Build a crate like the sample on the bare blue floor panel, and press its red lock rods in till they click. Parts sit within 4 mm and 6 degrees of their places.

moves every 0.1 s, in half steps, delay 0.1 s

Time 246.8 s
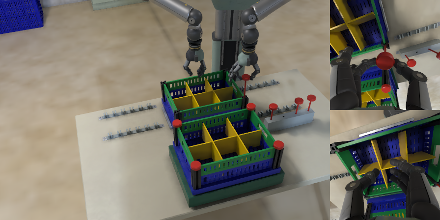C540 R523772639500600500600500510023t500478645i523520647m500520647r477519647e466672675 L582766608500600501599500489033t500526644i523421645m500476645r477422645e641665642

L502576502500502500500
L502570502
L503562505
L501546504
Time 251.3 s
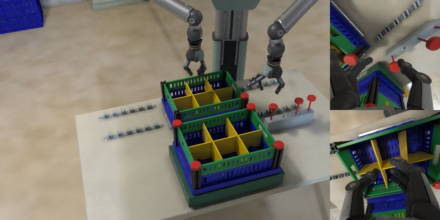C540 R523772639500600500600500510023t500478645i523520647m500520647r477519647e466671675 L619777601499600500586501449058t500539645i523398629m500463647r477399630e670667646

L616504482500530500500e563520521
L597510485502526500500e549524518
L567518489500518500500e529526510
L540526494500510500500
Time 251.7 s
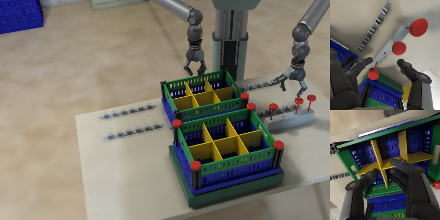C540 R523772639500600500600500510023t500478645i523520647m500520647r477519647e466672675 L643779597498600501573502432058t500539645i523398629m500463647r477399630e683672650

L516518499
hold
hold
hold
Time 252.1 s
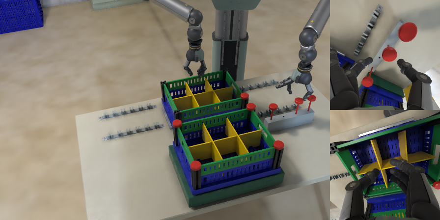C540 R523772638500600500600500510023t500478645i523520647m500520647r477519647e466672675 L646783596498600501571502430058t500539645i523398629m500463647r477399630e683673651

hold
hold
L498498502
hold
hold
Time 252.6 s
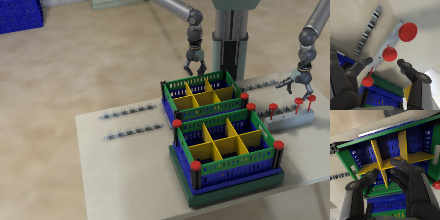C540 R523772639500600500600500510023t500478645i523520647m500520647r477519647e466672675 L646783596498600501571502430058t500539645i523398629m500463647r477399630e683673650

hold
L510502500498502498500
L521506496499502496500
L517504495498500498500
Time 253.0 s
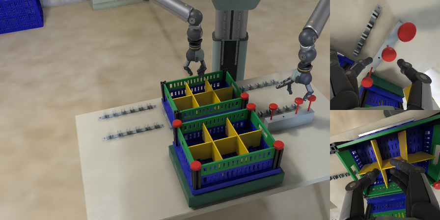C540 R523772639500600500600500510023t500478645i523520647m500520647r477519647e466672675 L648783595500600500571500429058t500539645i523398629m500463647r477399630e683674650

hold
hold
hold
L500514502t500497500m500504500
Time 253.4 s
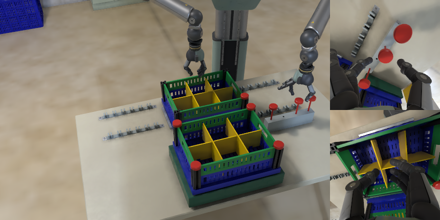C540 R523772639500600500600500510023t500478645i523520647m500520647r477519647e466672675 L649784595500600500571500430058t500539645i523398629m500463647r477399630e683674650

L500528502t500493500m500507500
L500534502t500490500m500510500
L500530502t500488500m500511500
L500516502t500490498i500502502m500516496r500500499
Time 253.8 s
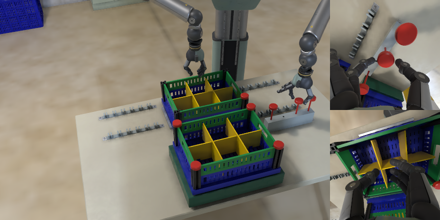C540 R523772639500600500600500510023t500478645i523520647m500520647r477519647e466672675 L649790595500600500571500430044t500532645i523398629m500470647r477399630e682677650

L499502504t500499500i500499500m500501500r500499499
Lt500488497i500502502m500519494r500500499
Lt500474490i500505504m500536483r500501501
Lt500463482i500507506m500550468r500504503
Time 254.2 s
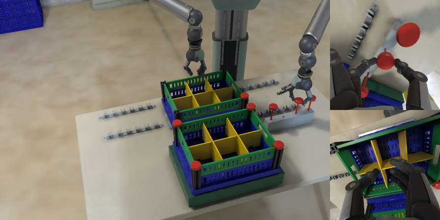C540 R523772639500600500600500510023t500478645i523520647m500520647r477519647e466672675 L649791595500600500571500430035t500528645i523401632m500476646r477402633e682678649

Li500506505m500550468r500506504
Lt500463482i500504503m500551467r500506505
Lt500463482i500504503m500552466r500507504
L500494502t500463481i500504503m500553464r500507504
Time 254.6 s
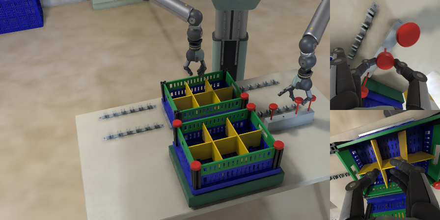C540 R523772639500600500600500510023t500478645i523520647m500520647r477519647e466672675 L649791595500600500571500430033t500526644i523407637m500476646r477407637e682678649

L500476502t500462480m500554463r500507504
L502452502r500507504
L501436504t500462481r500507504
L499426504
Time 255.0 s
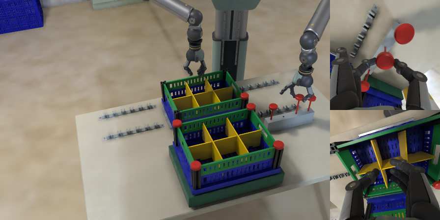C540 R523772639500600501600500510023t500478645i523520647m500520647r477519647e466672675 L649783595500600500571500430033t500526644i523411640m500476646r477417643e684674651

L496420507
L489420514500496500500i500501500r500503501e502454509
L464424536500490500500
L440432557500486500500
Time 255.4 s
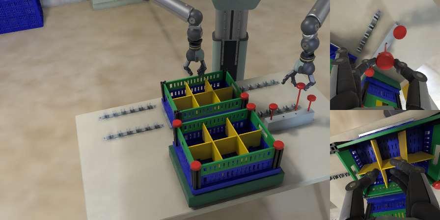C540 R523772638500600501600500510023t500478645i523520647m500520647r477519647e466671675 L645766598500600500573500432033t500526644i523412641m500476646r477422645e687664654

L422446574500484500500t500463481i500504502m500553464r500501500
L413462581500482500500i500506503
L410472582500480500500e467470491
L412474583500480500500t500462481i500505503m500554463e457462489
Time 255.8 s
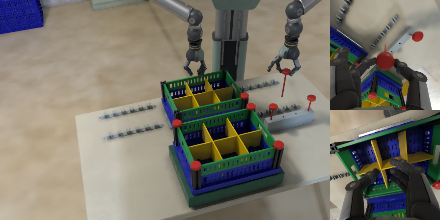C540 R523772639500600501600500510023t500478645i523520647m500520647r477519647e466672675 L626756615500600499582500443033t500526644i523417643m500476646r477423645e684658654

L414474583502480500500i500505502e456472487
L413474581502478502500e448472486
L412472583500478502500e437464488
L412472583500480500500e433470487
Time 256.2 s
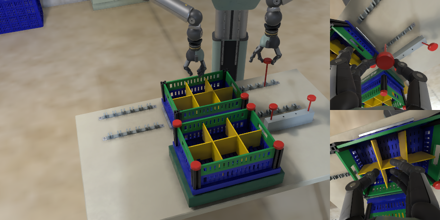C540 R523772638500600500600500510023t500478645i523520647m500520647r477519647e466671675 L607751633500600499590500456033t500526644i523422645m500476646r477423645e673650652

L412474583502480500500e427480486
L412474583502478502500
L413474581500480502500
L413474581500480502500e413482495
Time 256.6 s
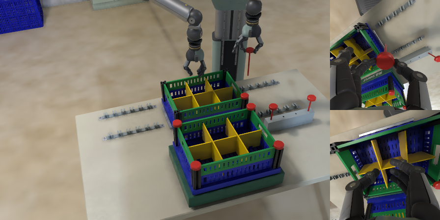C540 R523772639500600500600500510023t500478645i523520647m500520647r477519647e466671675 L590746648500600500595500468033t500526644i523422645m500476646r477423645e661647650

L413474581500478502500e406464510
L415478581502480502500e405468514
L429500570502484502500e415496508
L447524553500486502500
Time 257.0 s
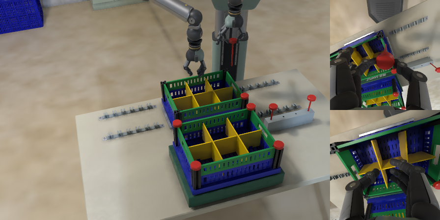C540 R522772639500600500600500510023t500478645i523520647m500520647r477519647e466671675 L568742668499600500599501484033t500526644i523422645m500476646r477423645e636641651

L474538528
L495538507
L504524501
hold
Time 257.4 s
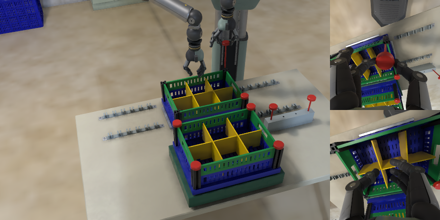C540 R523772638500600501600500510023t500478645i523520647m500520647r477519647e466672675 L565749671499600500599501487033t500526644i523422645m500476646r477423645e629646650

hold
hold
L502500502
L504504501502500500500
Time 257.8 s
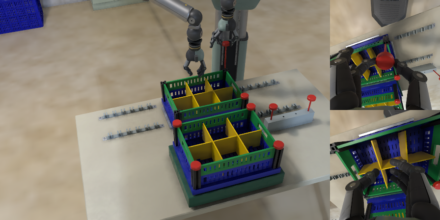C540 R522772639500600500600500510023t500478645i523520647m500520647r477519647e466672675 L565749671499600500599501487033t500526644i523422645m500476646r477423645e629646650

L508508502
L510508502502500500500
L507508504504500501500
L505508505
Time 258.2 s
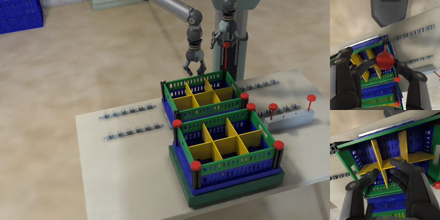C540 R523772638500600500600500510023t500478645i523520647m500520647r477519647e466672675 L566751671499600502599501487033t500526644i523422645m500476646r477423645e630647649

L505508505
L505510503
L504510503
L504510503
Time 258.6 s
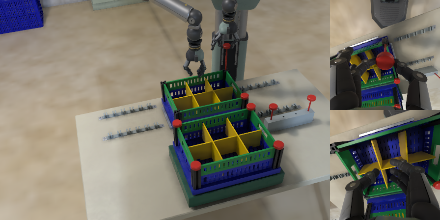C540 R523772639500600500600500510023t500478645i523520647m500520647r477519647e466672675 L566753671499600503599502487033t500526644i523422645m500476646r477423645e631649648

L504510501
L502510500
L502508502
hold
